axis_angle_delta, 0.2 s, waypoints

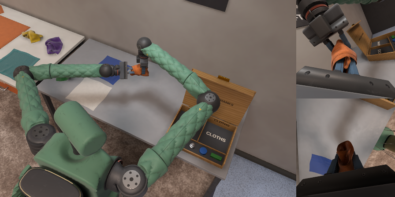R 784 38 1119, 0 0 -100, -89 -46 0, 34. L 768 64 1121, 46 -89 0, -63 -33 -70, 12. Base. Camera -274 -430 2258, 59 23 -78, 41 -91 4

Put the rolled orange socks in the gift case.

right position: -0.1 0.1 0.0; rotation: -0.95 0.14 0.27 0.2; gripper: 3.1
left position: 0.1 -0.1 0.1; rotation: -0.08 -0.07 0.99 0.2; gripper: 1.3
base: 0.0 0.0 0.0
